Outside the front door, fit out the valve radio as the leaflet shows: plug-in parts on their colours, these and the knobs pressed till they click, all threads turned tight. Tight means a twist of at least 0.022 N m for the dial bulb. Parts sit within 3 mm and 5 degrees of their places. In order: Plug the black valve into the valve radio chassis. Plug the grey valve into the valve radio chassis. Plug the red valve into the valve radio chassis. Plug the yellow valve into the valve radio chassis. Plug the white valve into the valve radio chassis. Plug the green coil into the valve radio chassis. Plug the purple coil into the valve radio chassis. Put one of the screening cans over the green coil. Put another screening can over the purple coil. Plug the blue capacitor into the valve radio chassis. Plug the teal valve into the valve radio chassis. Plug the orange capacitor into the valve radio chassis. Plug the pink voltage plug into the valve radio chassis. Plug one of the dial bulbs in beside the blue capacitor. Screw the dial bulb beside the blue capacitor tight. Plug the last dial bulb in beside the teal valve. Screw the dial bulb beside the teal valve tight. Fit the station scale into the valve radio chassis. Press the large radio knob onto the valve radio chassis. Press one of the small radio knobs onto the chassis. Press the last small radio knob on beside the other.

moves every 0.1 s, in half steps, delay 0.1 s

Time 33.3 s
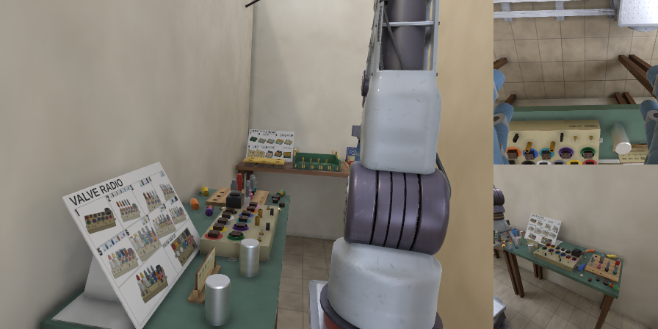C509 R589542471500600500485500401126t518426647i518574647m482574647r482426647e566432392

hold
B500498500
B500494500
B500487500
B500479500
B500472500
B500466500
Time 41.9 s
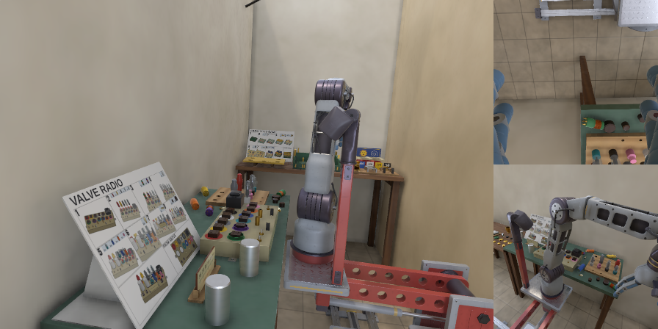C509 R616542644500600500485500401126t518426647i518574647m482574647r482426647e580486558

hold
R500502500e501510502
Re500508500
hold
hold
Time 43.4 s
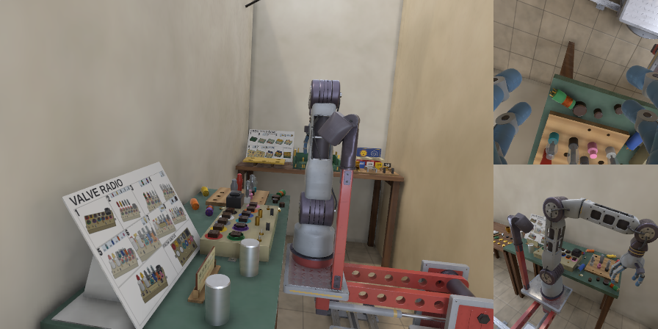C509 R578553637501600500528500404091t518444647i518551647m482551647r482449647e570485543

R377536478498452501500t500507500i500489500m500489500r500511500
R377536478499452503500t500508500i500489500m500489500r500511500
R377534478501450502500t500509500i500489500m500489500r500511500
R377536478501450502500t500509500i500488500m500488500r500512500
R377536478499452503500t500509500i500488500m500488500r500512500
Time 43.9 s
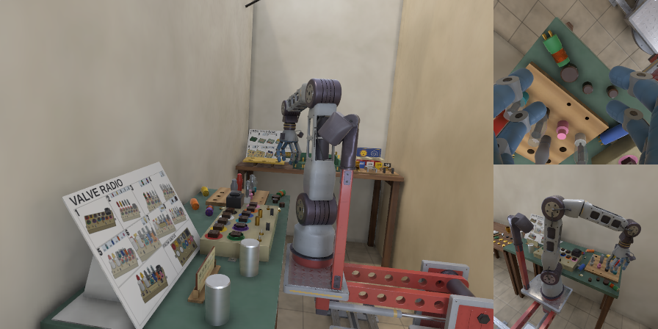C509 R546562631501600500566499425063t518456647i518535647m482535647r482465647e568485541

R377536478499456503500t500509500i500494500m500494500r500507500
R377536478499458503500t500509500i500495500m500495500r500505500
R380536479499462503500t500510500i500496500m500496500r500504500
R390534481499468503500t500506500
R412526486501476502500t500506500
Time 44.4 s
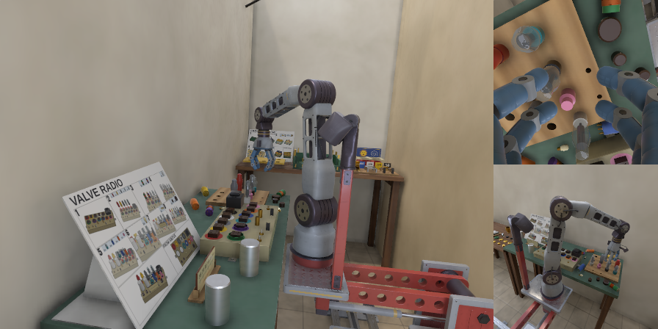C509 R516571625501600500588499453040t518470647i518526647m482526647r482474647e562486547

R438518489501484502500t500503499i500496499m500496499r500504499
R467510496t500508498i500489497m500489497r500511497
R488502499499498503500t500502500i500500499m500500499r500500499
Ri500503500m500503500r500497500
R501500502
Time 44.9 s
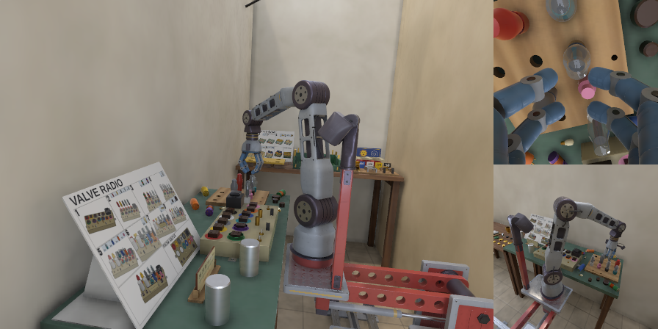C509 R507574623500600500591500459031t518475647i518522646m482522646r482478646e560486549

Ri500503501m500503501r500497501
hold
hold
R501500502
hold
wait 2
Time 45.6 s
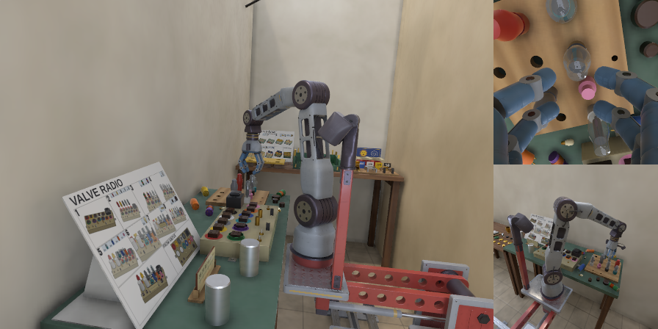C509 R508574624500600500591500459034t518475647i518525647m482525647r482475647e560486549

R501516497
R502530495
R502538495
R501534497t500502500i500498500m500498500r500502500
R499524498t500506500i500495500m500495500r500505500
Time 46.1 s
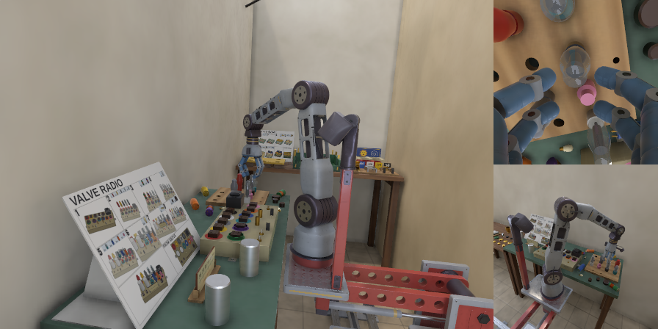C509 R508580623500600500591500459034t518475647i518525647m482525647r482475647e559486550

hold
R500502500t500506500i500495500m500495500r500505500
Rt500506500i500495500m500495500r500505500
Rt500506500i500495500m500495500r500505500
Rt500500499i500499500m500495500r500505500
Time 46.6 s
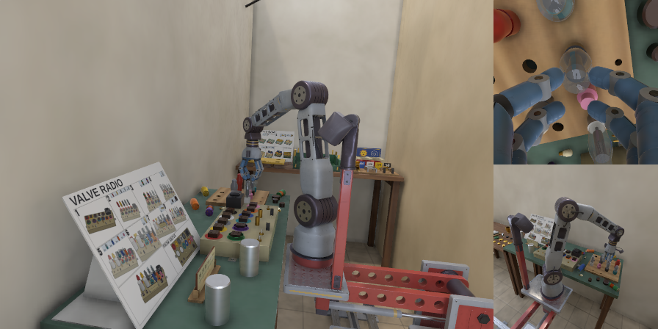C509 R508582623500600500591500459020t518483647i518520647m482518647r482482647e559486551

Rt500499499i500500499m500495500r500505500
Rm500495500r500505500
Rm500495500r500505500
Rt500516494i500477491m500480490r500520490
Rt500531483i500457475m500462473r500538473
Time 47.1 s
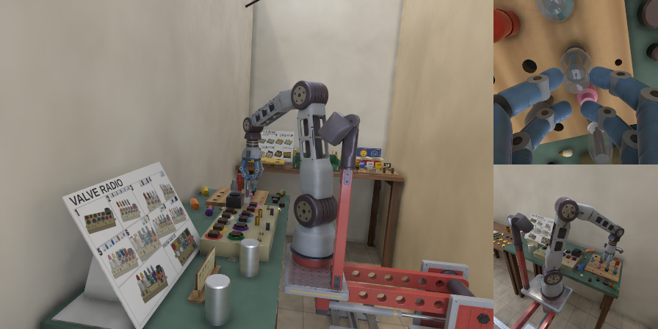C509 R508582623500600500591500459019t518483646i518518646m482508645r482492645e559486551

Rt500539474i500448459m500456459r500544459
Ri500449460m500459463r500541463
Rt500538474m500459464r500541464
Ri500448460
Rt500537475
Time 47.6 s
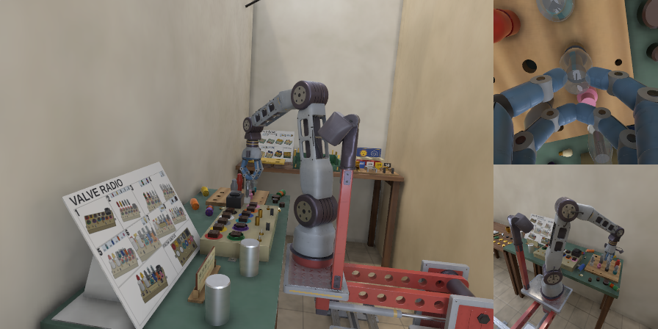C509 R508582623500600500591500459016t518485645i518517645m482504642r482496642e559486551

hold
R500498500
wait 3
R500478500
R499454498502496499500
R496422495502486499500
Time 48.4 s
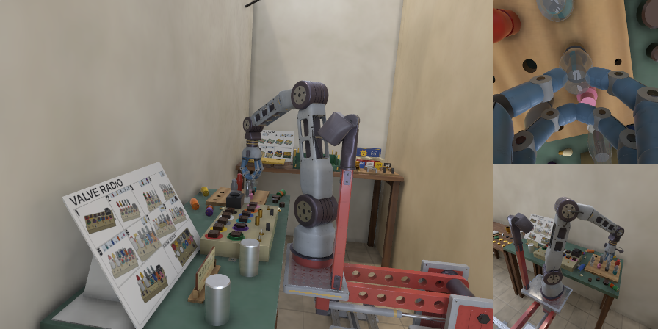C509 R508579623500600500591500459016t518485645i518517645m482504642r482496642e560486549

R490406487500476500500
R483402473500468500500
R472418454500464500500
R459446431499460498500
R450470413497456499500
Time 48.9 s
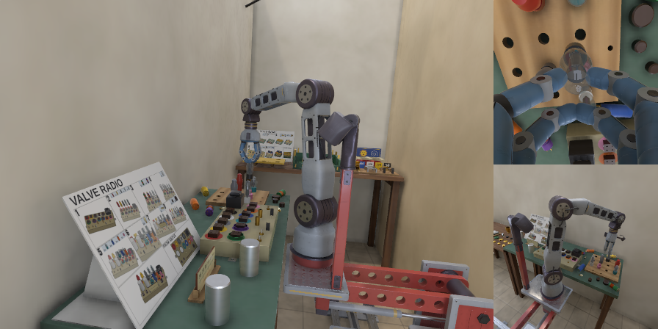C509 R503557616500600501599500483016t518485645i518517645m482504642r482496642e563485542

R450484398498452501500
R456488386498448501500
R463490378498444501500
R468492376498442501500
R476492372498442501500
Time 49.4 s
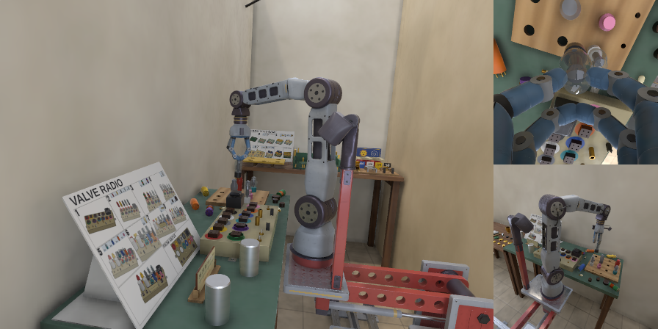C509 R492553588500600501596500528016t518485645i518517645m482504642r482496642e571485534

R480492372498442501500
R485490373498444501500
R489490373498446501500
R501490374497448499500
R509494379497452499500
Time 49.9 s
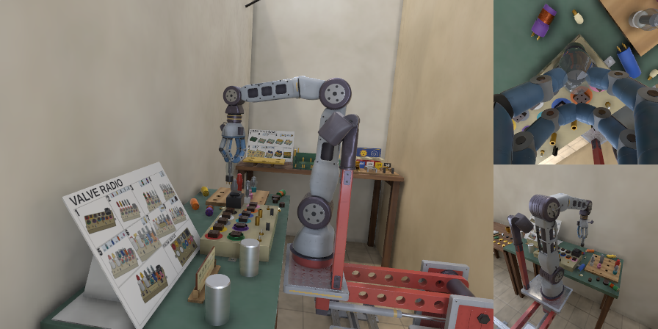C509 R489551555500600501571499571016t518485645i518517645m482504642r482496642e581485532

R515506396498460501500
R517524419498468501500
R515548447497472499500
R509568467497476499500
R504566485498486501500
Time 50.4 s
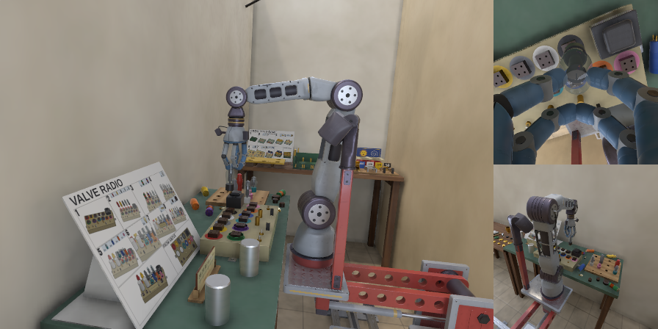C509 R492557534501600501544499590016t518485645i518517645m482504642r482496642e586486535

R502550495
R500526500
R500508500500500500500
Rt500537476i500448459
R500500500
hold
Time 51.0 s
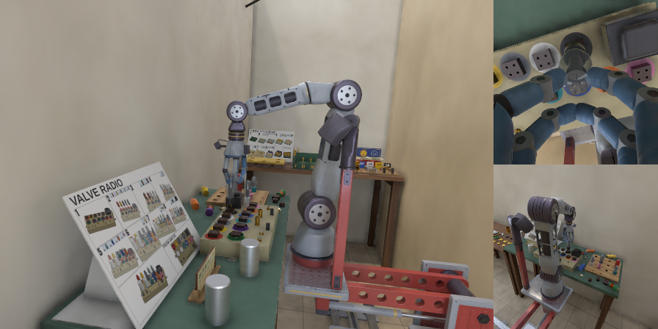C509 R493566533500600500541500591016t518485645i518517645m482504642r482496642e585486535

R502504499502500499500
R502508499
R502508499501500497500
R500508500
R500508500
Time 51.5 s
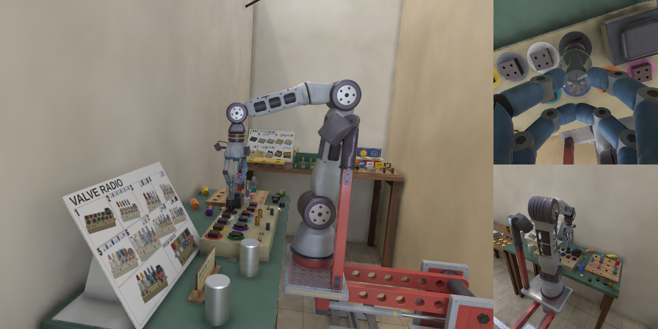C509 R493567533501600501541498591016t518485645i518517645m482504642r482496642e584486535

R500508500
R500512500
R500514500
R502514499
hold
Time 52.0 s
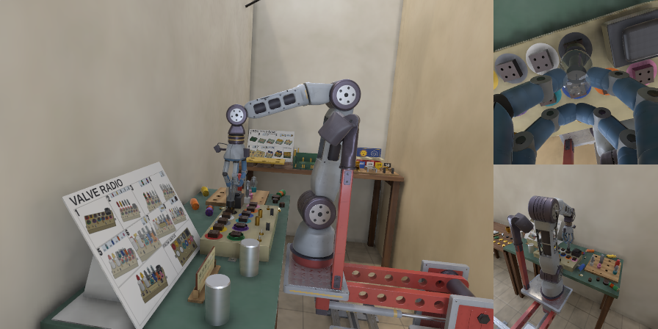C509 R493569533501600502540498591016t518485645i518517645m482504642r482496642e584486535

hold
hold
R500514500
R500520500
R501522502500500500500
R503522501
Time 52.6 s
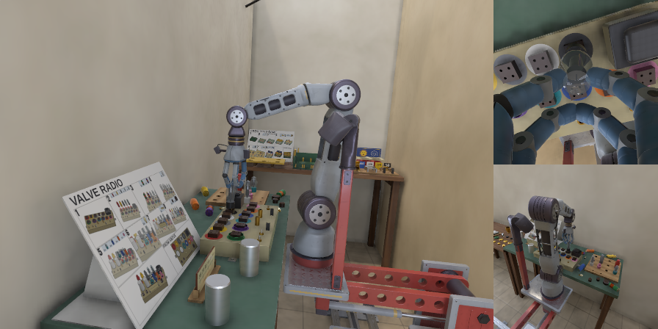C509 R493570533500600502540498592016t518485645i518517645m482504642r482496642e584486535

R502524499
R502526499
R500520500
hold
hold
R500510500499500498500t500521490i500469485m500476485r500524485
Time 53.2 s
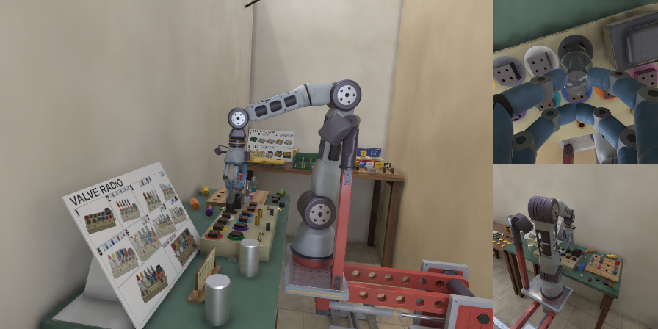C509 R493571533499600502540498592016t518486645i518517645m482504642r482496642e585486535

R500502500t501500500i500499500m500499500r500501500
R500502500499500498500t500499500i500500501m500500501r500500501
R500502500m500500499r500500499
Rt500500499i500499500m500500499r500500499
Rt500499500i500499499m500500499r500500499
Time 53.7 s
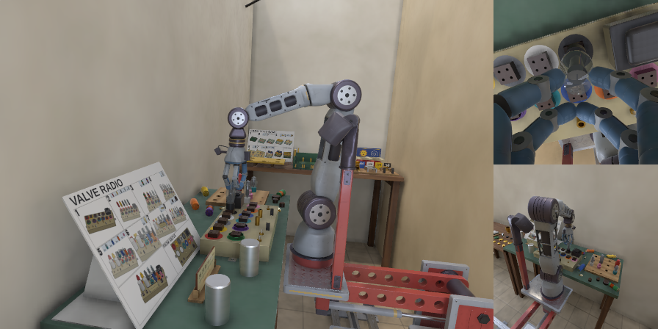C509 R493571533499600502540498592021t518483645i518520646m482507643r482493643e585486535

Rt500496500i500503499m500504500r500496500
R500498500t500493501i500505500m500511502r500489502
R500480500t500493501i500506500m500513503r500487503
R500460500t500497501i500502501
R500446504500502500500t500497501i500503501m500509502r500491502
R500448513500504500500t500499501i500501501r500494501
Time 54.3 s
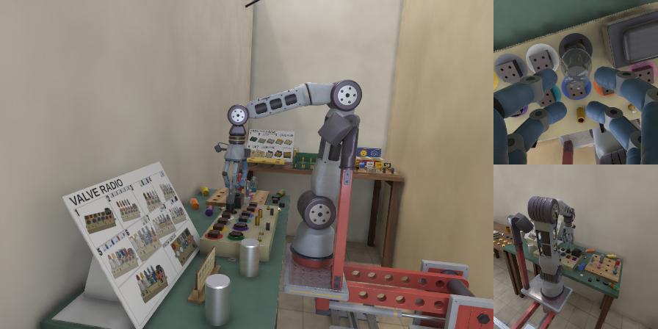C509 R493566533499600502540498592033t518476646i518525646m482520646r482481646e586486535

R500464538500510500500i500499500
R499484564500516500500i500499500m500502500
R496506595500524500500
R496520614500532500500m500501500r500499500
R498530623500538500500
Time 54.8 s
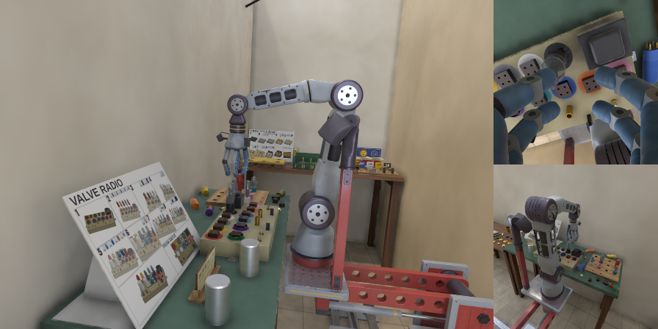C509 R492561548499600501552499585034t518475647i518525647m482524646r482476647e584486532

R498534623500540500500
R498536623500542500500
R499538624500542500500
R497536625502542499500
R496536623502540499500
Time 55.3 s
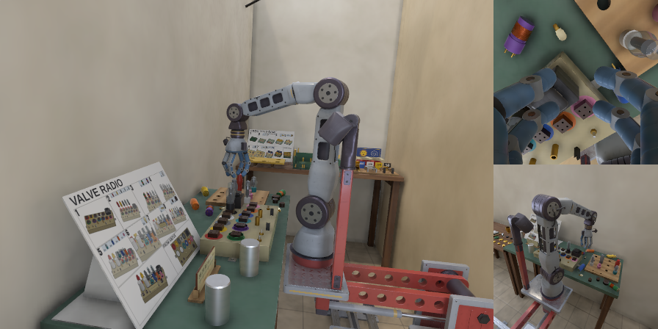C509 R492569580500600499579501561034t518475647i518525647m482525646r482475647e569485535

R498536618502536499500
R498532609502530499500
R496526586502522499500
R498518561500514500500
R497510532500508500500
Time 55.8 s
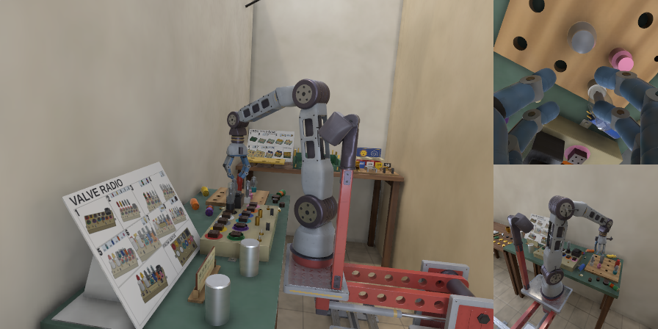C509 R491577606500600499592500538034t518475647i518525647m482525646r482475647e557486547

hold
hold
hold
R499514503503500501500
R498526505
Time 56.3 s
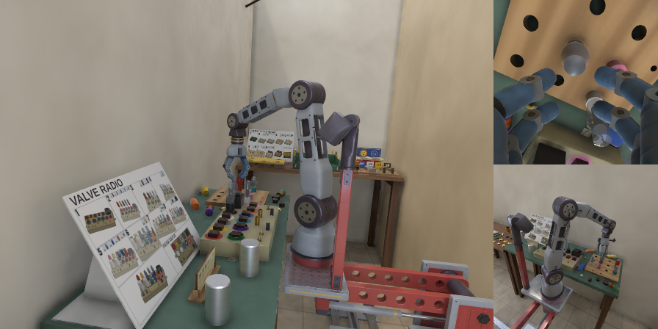C509 R491578609500600499593500536034t518475647i518525647m482525646r482475647e556486548

R498532505
R499530503502500499500t500503500i500498500m500499500r500502500
R500520500t500506500i500494500m500495500r500505500
R499510498
Rt500506500i500494500m500495500r500505500
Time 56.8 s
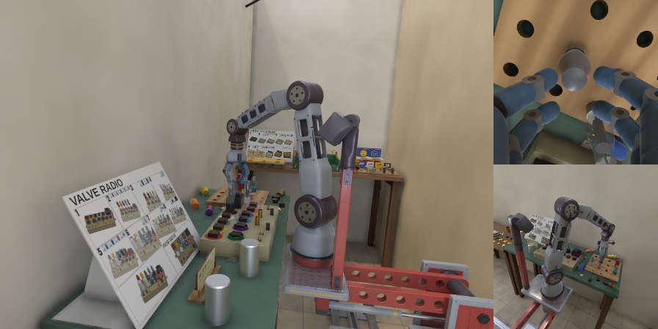C509 R490584610500600501593499536027t518479647i518522647m482522647r482478647e554487549

Rt500506500i500494500m500495500r500505500
Rt500506500i500494500m500495500r500505500
Rt500500499i500499499m500495500r500505500
Rm500495500r500505500
Rm500495500r500505500
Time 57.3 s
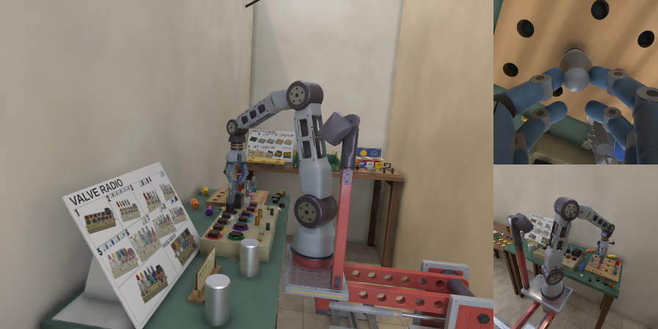C509 R490584610500600501593499536021t518482647i518519647m482515647r482485647e554487549

Rm500495500r500505500
Rt500517494i500477491m500480490r500520490
Rt500531484i500458475m500462474r500538474
Rt500540473i500448458m500456459r500544459
Rm500459463r500541463
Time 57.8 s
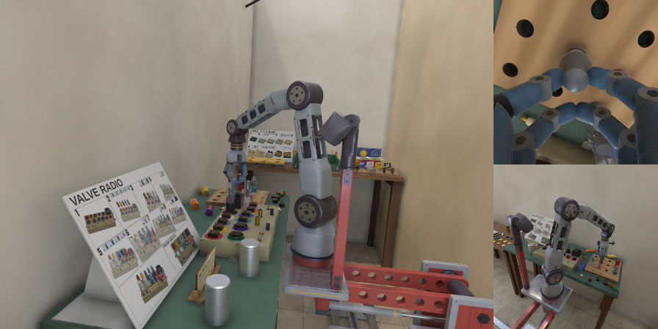C509 R490585610500600501593499536016t518484646i518517646m482505643r482495643e554487549

Ri500448458m500459463r500542463
R500496500t501538475m500459464r500541464
R500480500
R499458498500498500500
R496434491500488500500
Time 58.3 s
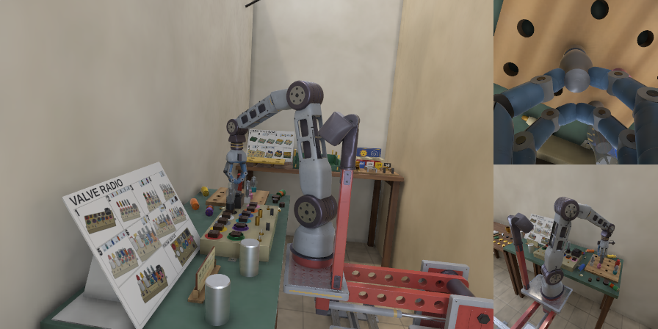C509 R490582609500600501593499536016t518485645i518517646m482504642r482496642e555487548

R489422476500478500500
R477430451500472500500
R468450427500466500500
R461470403500458500500
R461482388500452500500
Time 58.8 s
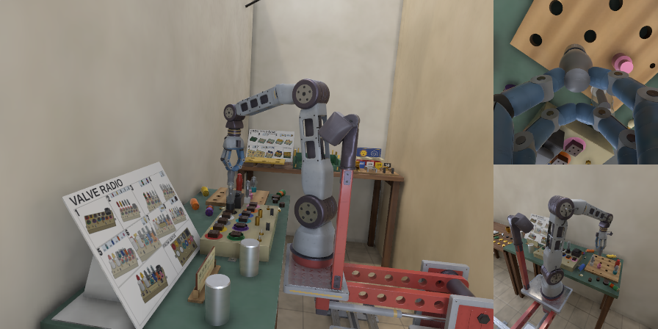C509 R485566598500600502583499556016t519485645i518517646m482504642r482496642e560485541

R467490378497448499500
R477490376497446499500
R485490374498446501500
R492490374500444500500
R496492374500442500500
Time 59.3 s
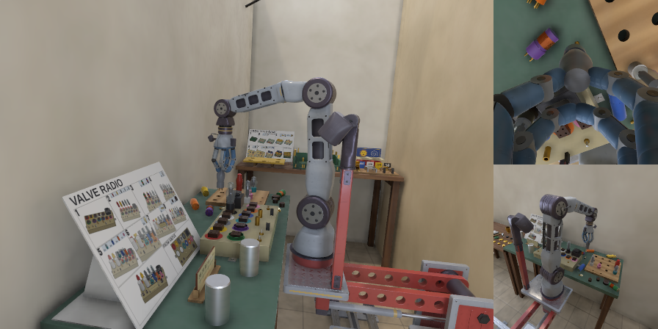C509 R479563566500600502548499587016t519485645i518517646m482504642r482496642e568485535

R501492374497442499500
R505490374497444499500
R508490375498446501500
R516490373498448501500
R524492376497450499500
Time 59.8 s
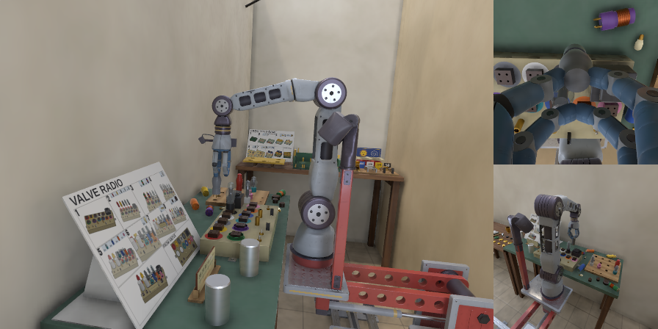C509 R480561534499600502501498600016t519485645i518517646m482504642r482496642e574485535

R534496385497456499500
R538504398497462499500
R533518425497470499500
R522534452497480499500
R511542477497490499500
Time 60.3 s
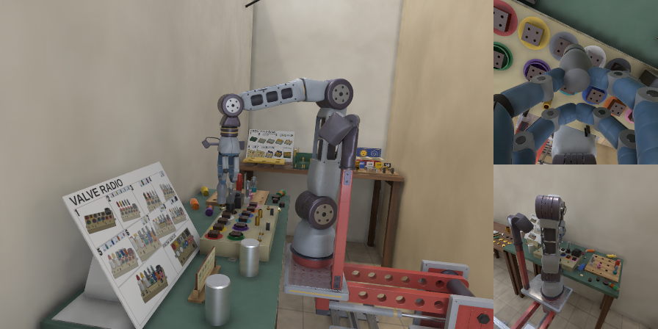C509 R488562510499600502467498594016t519485645i518517646m482504642r482496642e577485537

R503540492
R500526500500498500500
hold
hold
hold
